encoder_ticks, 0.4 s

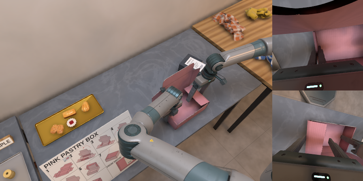R joints 75 34 -95 102 80 -67 68, 573 -92 81, -1 24 -97, -1 97 24, 100. L joints 75 27 -104 97 73 -71 76, 571 107 16, 1 0 -100, 1 -100 0, 6. Torso joints 764. Base. Camera 244 514 1057, 47 -30 -83, -56 -83 -2
2903,2436,969,3214,2959,1282,2822,100,2906,2351,863,3151,2882,1235,2907,6,764,0,0,2048

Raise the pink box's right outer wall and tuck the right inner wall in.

2855,2501,1026,3218,3035,1387,2713,100,2900,2350,861,3143,2880,1241,2904,6,763,0,0,2048
